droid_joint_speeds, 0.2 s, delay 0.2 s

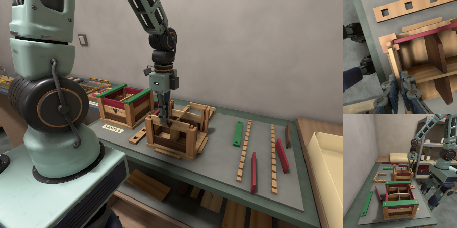R joints 13 12 1 132 0 37 -101, 362 -65 164, -1 1 -100, 100 0 -1, 7. Torso joints 417. Base. Camera -140 -348 496, 78 40 -48, 45 -90 -1

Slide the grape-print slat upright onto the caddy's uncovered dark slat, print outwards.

[0.00, 0.26, 0.00, 0.04, -0.02, -0.30, 0.01, 0.95, 0.000, 0.000, 0.000, 0.00]
